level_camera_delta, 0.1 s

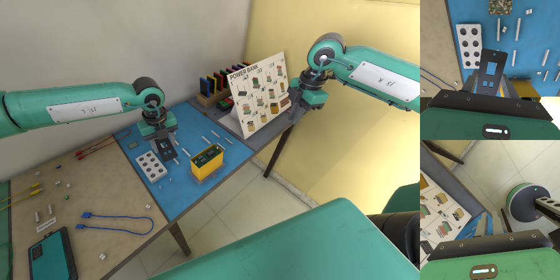R 284 346 425, 0 100 0, 20 0 -98, 11. L -164 435 380, 0 100 -1, 86 0 51, 53. Base. Camera 559, 0 73 68, 100 0 0

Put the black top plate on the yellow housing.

R500500500 L517497498500519499495 B500500500
